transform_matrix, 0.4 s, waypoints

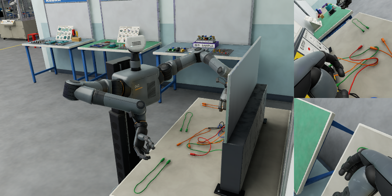R 525 -348 205, 97 -9 -23, -24 -53 -82, 36, tips 17 20 123, 26 73 124, 6 73 124, -13 41 66. L 524 275 190, 0 0 -100, -33 94 0, 14, tips 17 -25 108, 26 -68 109, 6 -43 75, -13 -40 67. Base. Camera 1330 -1042 921, -70 61 -39, 68 73 -6
right matrix: 0.051 -0.244 0.968 0.525 -0.846 -0.525 -0.088 -0.348 0.530 -0.815 -0.233 0.205; gripper: 0.036; thumb: 0.017 0.020 0.123; index: 0.026 0.073 0.124; middle: 0.006 0.073 0.124; ring: -0.013 0.041 0.066
left matrix: -0.944 -0.331 -0.005 0.524 -0.331 0.944 0.001 0.275 0.004 0.002 -1.000 0.190; gripper: 0.014; thumb: 0.017 -0.025 0.108; index: 0.026 -0.068 0.109; middle: 0.006 -0.043 0.075; ring: -0.013 -0.040 0.067
base: 0.000 0.000 0.000

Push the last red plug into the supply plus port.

left matrix: -0.944 -0.330 -0.005 0.524 -0.330 0.944 0.002 0.276 0.004 0.003 -1.000 0.191; thumb: 0.017 -0.025 0.107
base: 0.000 0.000 -0.027
